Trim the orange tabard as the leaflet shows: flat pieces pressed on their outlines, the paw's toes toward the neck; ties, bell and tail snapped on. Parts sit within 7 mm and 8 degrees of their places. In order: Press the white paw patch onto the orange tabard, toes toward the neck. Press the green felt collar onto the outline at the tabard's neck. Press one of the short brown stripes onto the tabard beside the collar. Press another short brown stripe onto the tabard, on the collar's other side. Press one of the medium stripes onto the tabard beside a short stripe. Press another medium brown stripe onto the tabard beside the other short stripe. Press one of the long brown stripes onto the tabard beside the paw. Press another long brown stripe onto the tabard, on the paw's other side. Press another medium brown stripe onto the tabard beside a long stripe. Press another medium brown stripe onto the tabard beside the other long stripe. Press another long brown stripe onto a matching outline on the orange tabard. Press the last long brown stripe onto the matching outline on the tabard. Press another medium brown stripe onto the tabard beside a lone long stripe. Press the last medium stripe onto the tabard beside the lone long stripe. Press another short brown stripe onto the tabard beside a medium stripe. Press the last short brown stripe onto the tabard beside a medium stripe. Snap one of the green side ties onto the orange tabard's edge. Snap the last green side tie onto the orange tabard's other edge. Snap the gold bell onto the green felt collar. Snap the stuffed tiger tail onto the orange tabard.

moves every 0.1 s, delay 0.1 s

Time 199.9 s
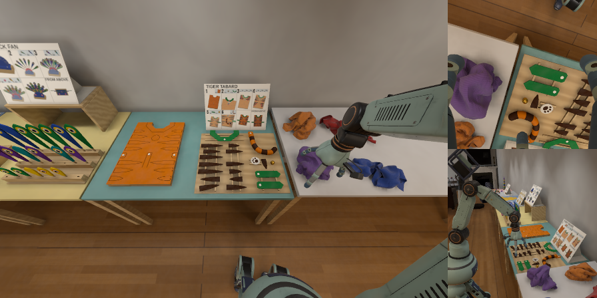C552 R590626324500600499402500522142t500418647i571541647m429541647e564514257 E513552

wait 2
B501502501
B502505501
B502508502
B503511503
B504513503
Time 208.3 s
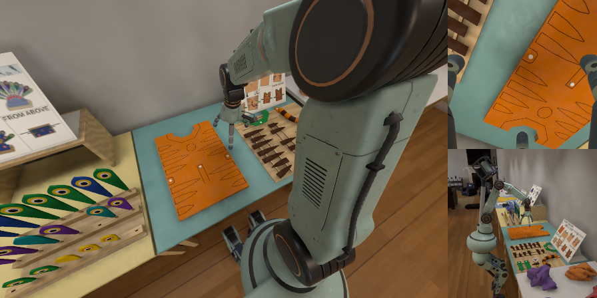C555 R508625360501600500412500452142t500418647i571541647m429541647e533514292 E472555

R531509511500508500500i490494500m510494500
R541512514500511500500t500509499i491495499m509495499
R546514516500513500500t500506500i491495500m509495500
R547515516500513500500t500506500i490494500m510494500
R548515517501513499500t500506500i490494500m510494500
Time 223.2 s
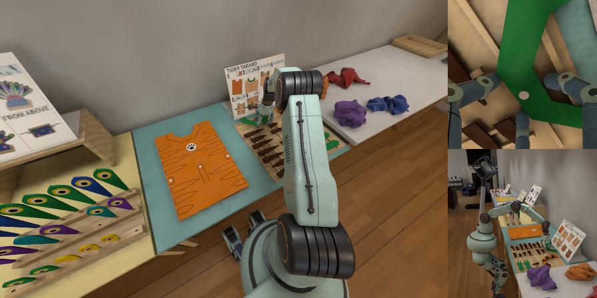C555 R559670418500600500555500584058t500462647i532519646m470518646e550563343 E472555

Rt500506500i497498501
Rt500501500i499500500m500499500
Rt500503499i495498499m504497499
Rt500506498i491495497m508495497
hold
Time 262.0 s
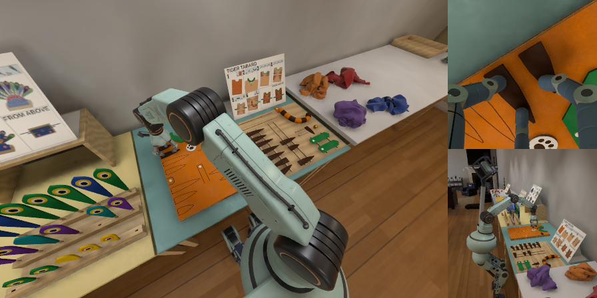C555 R426664362500600501556500583046t500469647i527515647m473515646e485559314 E472555

R500504499m501501501
R501495499i500501500
R506486499t500504500i496498500m504499501
R523480499t500504499i495497498m504498498
R541481497500499500500t500504499i495497498m504497498
R552488497t500501500i499499500m502498499
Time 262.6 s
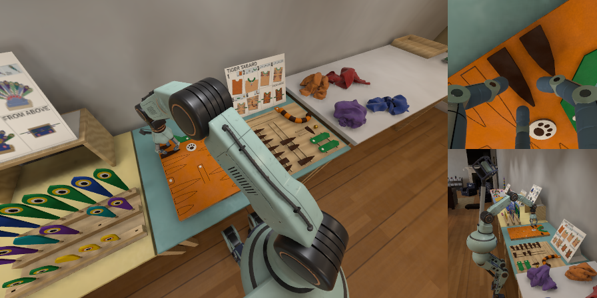C555 R433658361500600501556500583038t500473646i523514646m477514646e489553312 E472555

R555496497500499499500t500502500i498499500m503498500
R556499497499498499500t500499501i502501501m498501501
R556500496i501500501m498501501
R556500496500499499500m498501501
R557500497500498499500
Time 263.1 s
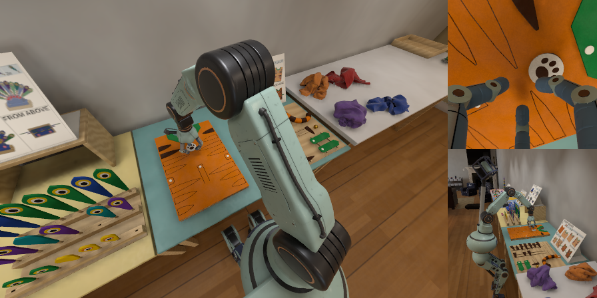C555 R463656360500600500553500585038t500473647i523513646m477513646e505537311 E472555

R557500497
R555500497500499499500
R556500497500498499500
R556500496
R557501496500499499500
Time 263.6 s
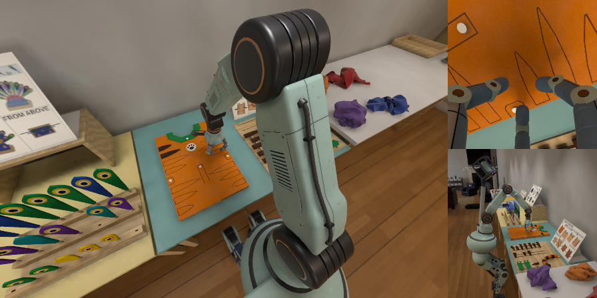C555 R494656358500600500550500586038t500473647i524513647m476514647e519527308 E472555

R555500497500498499500
R555500498
R556500498500498499500
R555500498
R556500497500499499500
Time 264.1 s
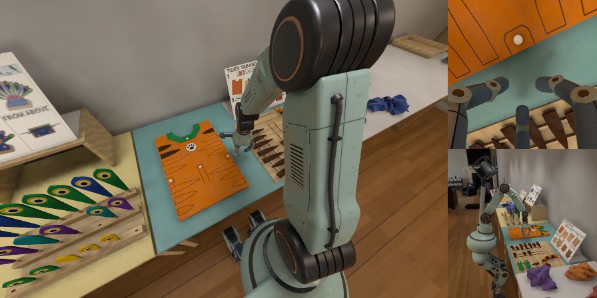C555 R524656357499600500548500588038t500473647i524513647m476514647e531522307 E472555

R556501497500498499500
R556500497
R557500497500498499500
R557500497
R556500497500499499500
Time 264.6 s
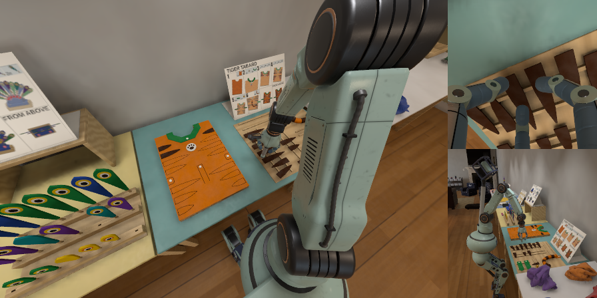C555 R555656355499600500545500589038t500473647i524513647m476514647e543521307 E472555

R556500497500498499500
R556501497
R555501497500499499500
R555500496500498499500
R556500497
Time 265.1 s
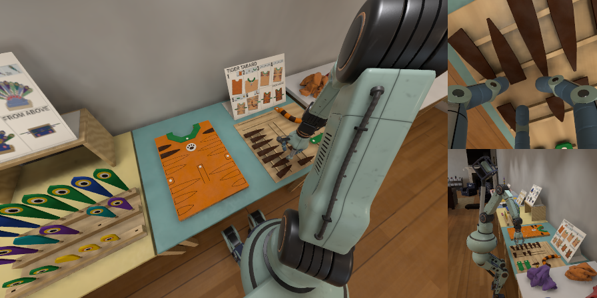C555 R585656353499600501542500591038t500473647i524513647m476514647e556522309 E472555

R555504497499499499500
R551507498499499499500
R540510498500499499500
R527510499
R513507499
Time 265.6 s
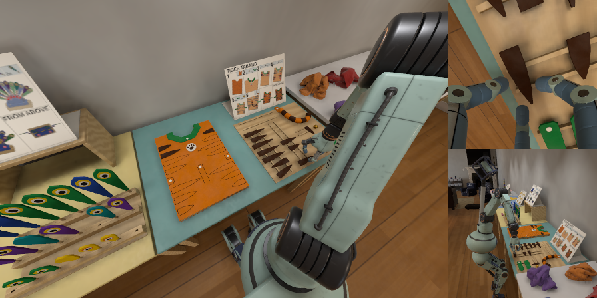C555 R611660351499600500540500592038t500473647i524513647m476514647e573529313 E472555

R504503500
hold
hold
R498509499
R497517499
R498518499
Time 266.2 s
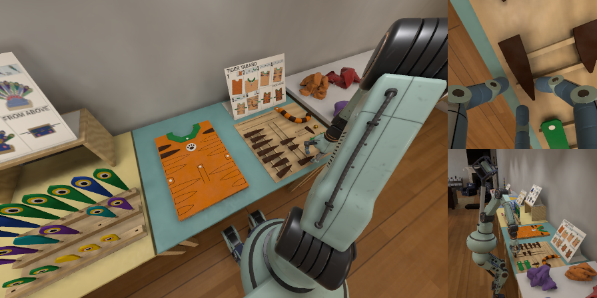C555 R612662351500600500540500591038t500473647i524513647m476514647e574530314 E472555

R500514500
R500510500
R500506500
R500503500
hold
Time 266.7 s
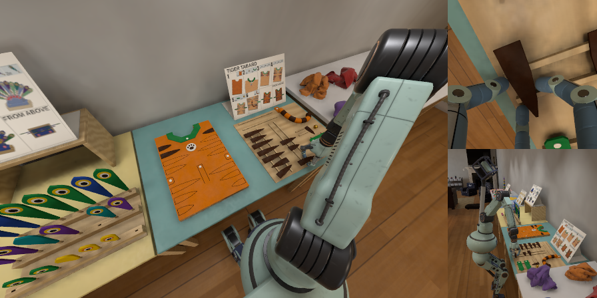C555 R612669351500600500540500592038t500473647i524513647m476514647e576534318 E472555

hold
Rt500505500i495498500m504497500
hold
Rt500506500i495498500m505497500
Rt500502499i498498499m502499499
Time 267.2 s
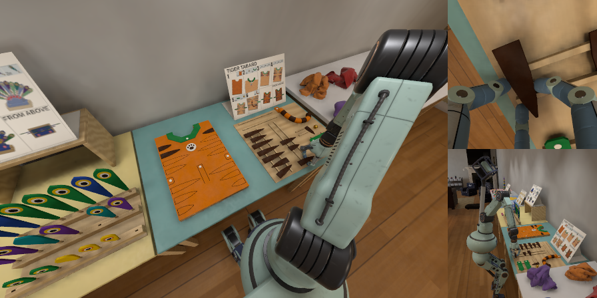C555 R612669351500600500540500592032t500477647i521512647m479512647e576534318 E472555

Rt500503499i495497498m505498498
Rt500502498
hold
hold
hold
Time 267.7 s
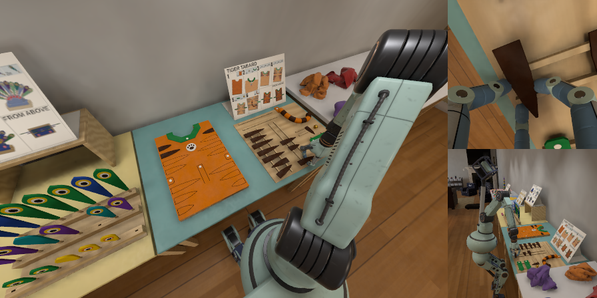C555 R612669351500600500540500591031t500477646i521512647m480511647e576534318 E472555

R499490500
R497480501500499500500
R484473504500492500500i496496498m503500499
R470472507500484500500
R458480510500476500500
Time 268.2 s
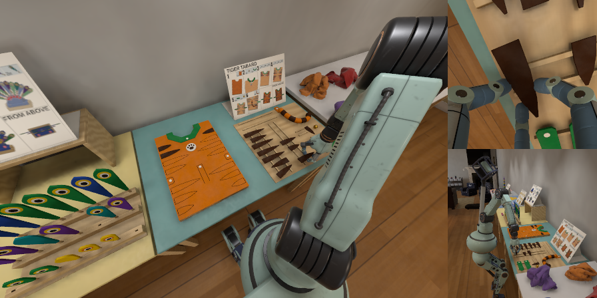C555 R605659353500600501529500596031t500477646i521512647m480511646e569527313 E472555

R452490512500469500500
R448496513499465500500
R448499514500465500500
R448500514500465500500
R449500513500465501500
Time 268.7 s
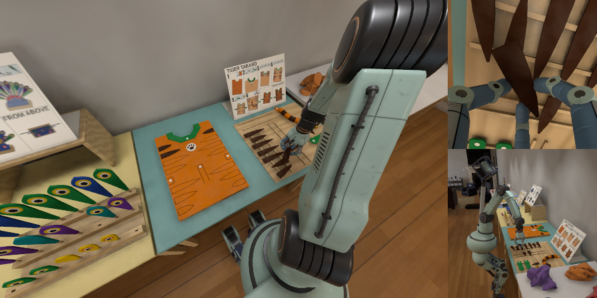C555 R581656359501600500474500596031t500477646i521511647m480511646e557524312 E472555

R449500512500465501500
R449500513500465501500
R448500513500465500500
R448500513500465500500
R449500513500466501500
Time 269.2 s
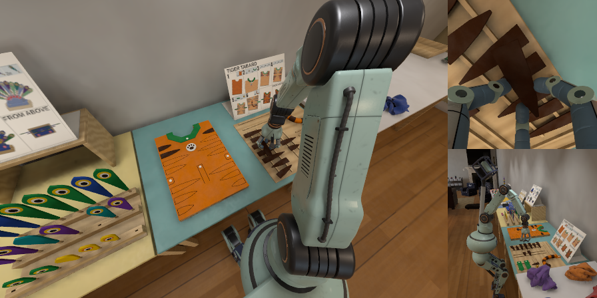C555 R550656366501600500416501554031t500477646i521511647m480511646e542524313 E472555

R449500513500465501500t500502500i495498498
R448500513500464501500
R449500513500465501500
R449500513500466501500
R448500513501465501500
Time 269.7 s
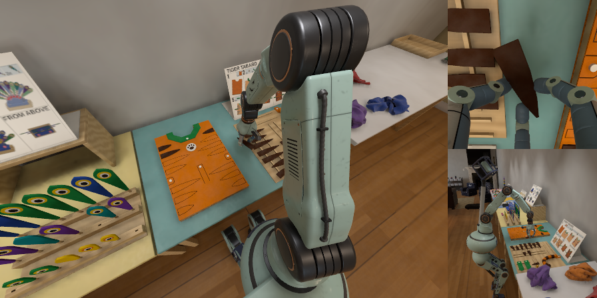C555 R522656373501600500400501490031t500477647i521512647m480511646e531529316 E472555

R448500513501465501500
R448500513500465500500
R449500513500466500500
R448500513500465501500
R450503512500466501500
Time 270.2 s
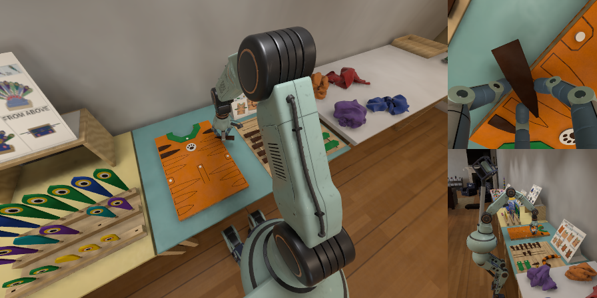C555 R496656380501600500423500436031t500477647i521512647m480511646e521535319 E472555

R454507511501468501500
R465510509501476501500
R476510506500484501500
R489506503500493500500
hold
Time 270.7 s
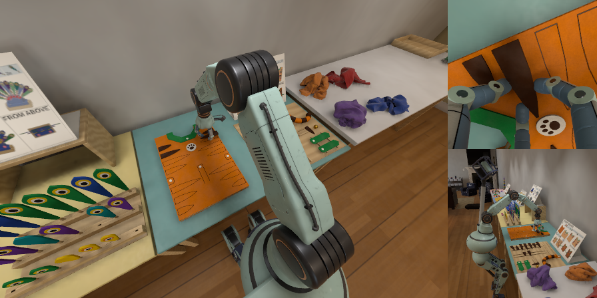C555 R477660384500600499459500409031t500477647i521512647m480511646e511545323 E472555

R500500500501500501500
hold
hold
R500506500500501500500
R500512500
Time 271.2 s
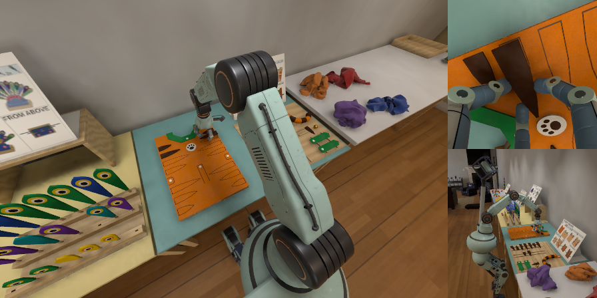C555 R477661385500600501460500408031t500477647i521512647m480511646e511545323 E472555

R499512501
R499507501i496497498m501499499
R500504500t500501500i499499500m501500500
Rt500499500i501501500m499501500
Rt500497500i503502500m498502500
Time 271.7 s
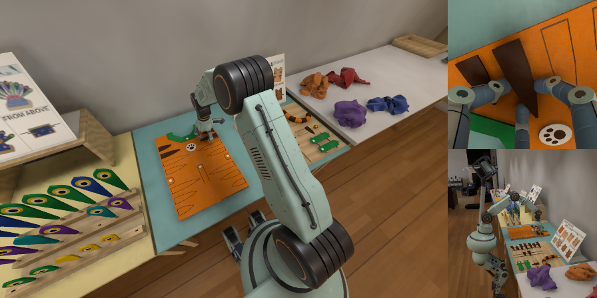C555 R476665385500600501459500409032t500476647i521512647m479511646e510548325 E472555

Rt500497500m498502500
hold
R500499500i502501500m499501500
R500495500
R501491499
